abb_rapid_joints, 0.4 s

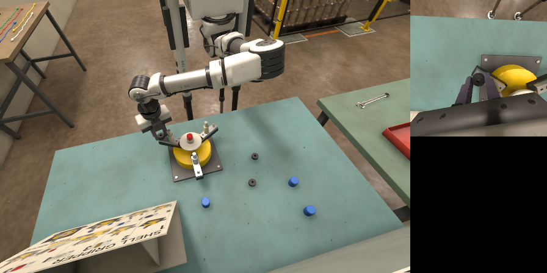R joints -12 108 93 118 75 80 -120, 530 -317 107, 0 0 -100, -27 96 0, 27. Torso joints 638. Base. Camera 998 -224 679, -58 10 -81, 24 97 -5
MoveAbsJ [-11.9,107.7,92.6,117.8,75.4,79.7,-119.8], vmax, fine, tool0;
g_MoveTo 26.7;
Set_torso [638.0];
Set_base [0.0,0.0,0.0];

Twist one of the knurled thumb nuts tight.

MoveAbsJ [-12.0,103.8,90.2,117.9,78.0,83.5,-71.2], vmax, fine, tool0;
g_MoveTo 0.3;
Set_base [-0.1,-0.1,0.0];
